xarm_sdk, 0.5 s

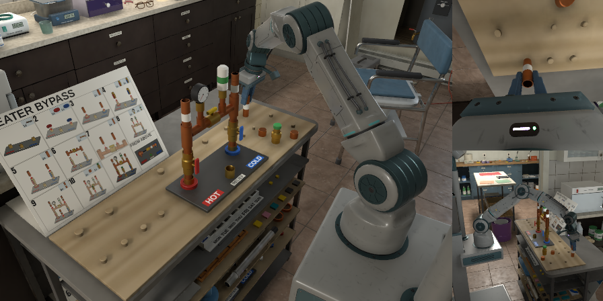R 593 -369 77, 17 -2 -98, 11 99 0, 22. Base. Camera 55 705 696, 41 -71 -58, -86 -51 2
arm.set_servo_cartesian([592.6, -369.3, 76.5, -179.9, 10.0, 173.9])
arm.set_gripper_position(168)
base.move(0.0, 0.0, 0.0)

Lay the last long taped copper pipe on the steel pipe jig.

arm.set_servo_cartesian([576.9, -355.1, 109.8, -179.9, 10.0, 173.9])
arm.set_gripper_position(3)
